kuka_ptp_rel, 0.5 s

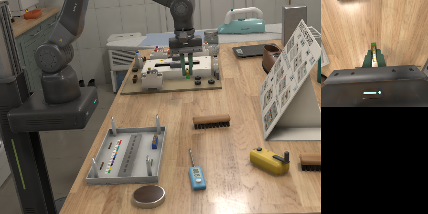R joints 7 38 79 0 63 78, 574 -128 998, 0 0 -100, -100 -8 0, 13. Torso joints 481. Base. Camera 652 -1546 1460, -12 92 -38, 99 9 -10

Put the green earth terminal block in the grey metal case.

PTP_REL {A1 12.88, A2 1.62, A3 -2.84, A4 0.24, A5 1.12, A6 -11.70}
GRIP(0.2)
